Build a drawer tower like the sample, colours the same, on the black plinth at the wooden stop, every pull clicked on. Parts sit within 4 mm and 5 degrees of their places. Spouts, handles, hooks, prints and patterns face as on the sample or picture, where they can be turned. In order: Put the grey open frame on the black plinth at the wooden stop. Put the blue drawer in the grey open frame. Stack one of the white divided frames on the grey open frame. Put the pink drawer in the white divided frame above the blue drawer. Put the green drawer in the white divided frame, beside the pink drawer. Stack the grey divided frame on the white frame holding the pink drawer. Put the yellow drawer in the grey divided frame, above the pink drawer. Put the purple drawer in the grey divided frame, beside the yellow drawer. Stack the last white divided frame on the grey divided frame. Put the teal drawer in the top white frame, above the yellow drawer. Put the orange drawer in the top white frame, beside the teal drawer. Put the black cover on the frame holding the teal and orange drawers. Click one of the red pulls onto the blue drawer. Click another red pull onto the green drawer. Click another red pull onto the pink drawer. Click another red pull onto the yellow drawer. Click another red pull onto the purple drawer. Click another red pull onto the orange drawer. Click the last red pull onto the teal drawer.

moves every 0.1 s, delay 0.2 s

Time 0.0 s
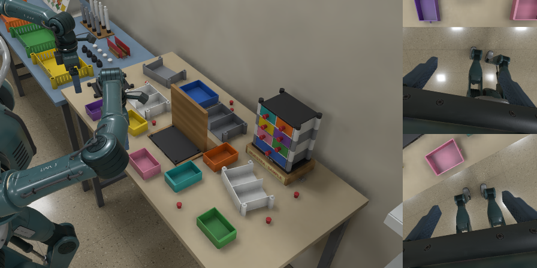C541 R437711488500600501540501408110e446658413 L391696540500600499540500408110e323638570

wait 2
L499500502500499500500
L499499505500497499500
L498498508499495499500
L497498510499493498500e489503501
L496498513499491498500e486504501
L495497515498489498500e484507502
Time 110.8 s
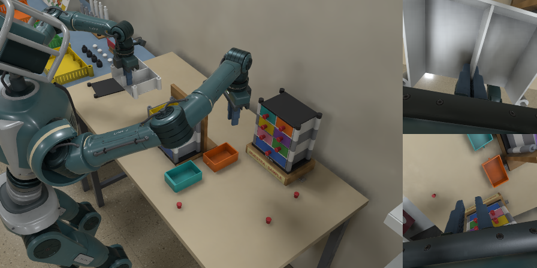C541 R525698495500600501468499595020e483652433 L432717570500600500559500419002e364667603

L539496459e545490471
L543499462
L544501465
L541504469
L536507475
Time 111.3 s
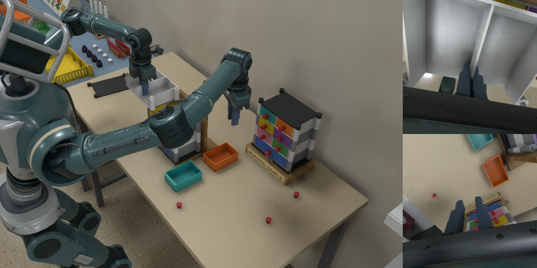C541 R525698495500600501468499595020e483652433 L451713547499600500559501419002e389662589

L525510485
L514511493
L505507499
hold
L500500501
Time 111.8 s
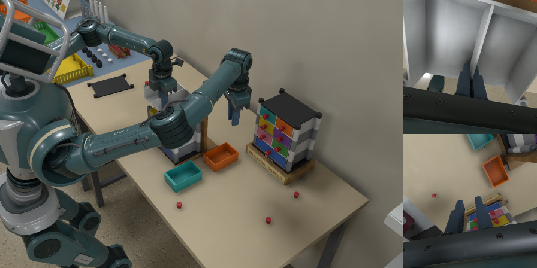C541 R526698495500600501468499595020e483652433 L467717536499600500559500419002e404665576

hold
hold
hold
L501507501
L502514502500499500500
L502516501
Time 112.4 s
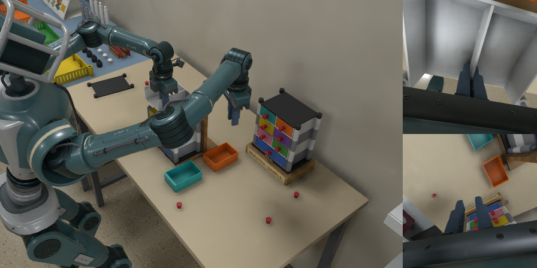C541 R525698495500600501468499595020e483652433 L468718536500600500559500419002e404665576

L501514501
L500511500
L500509500
L500509500
L500511500
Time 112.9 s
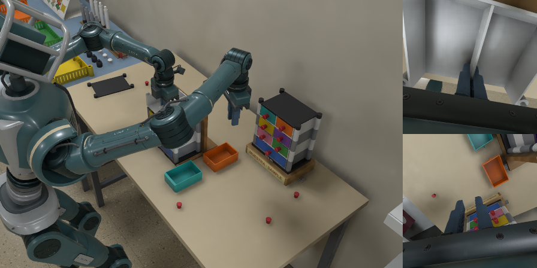C541 R525698495500600501468499595020e483652433 L468726536500600499559500420002e405669576

L500511500
L500511500
L500510500
hold
L500508501
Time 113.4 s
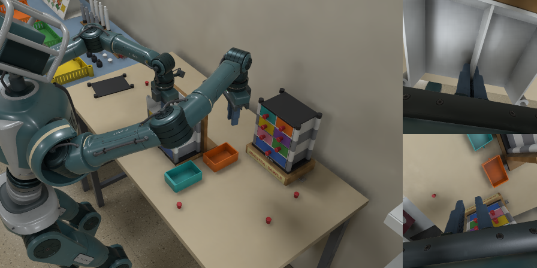C541 R525698495500600501468499595020e483652433 L469729536500600499559500420002e405671576

L499506501
L499504500
L500503500
L500502500
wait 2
L499502500500500500518
hold
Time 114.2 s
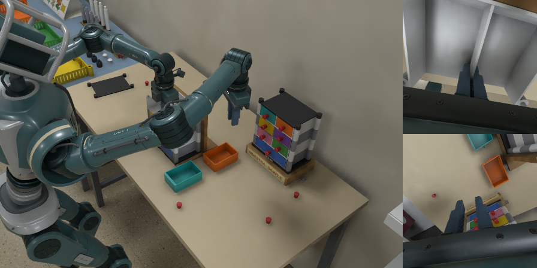C541 R525698495500600501468499595020e483652433 L469729536500600499559500420002e405671576

L500502500
hold
hold
L500500500
L500496500
L500489500
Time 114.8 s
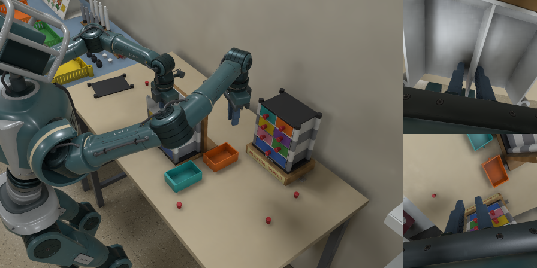C541 R525698495500600501468499595020e483652433 L468729536500600499559500420020e405671577

L500480500
L500473500
L496473501
L488479502
L475485505e483487516
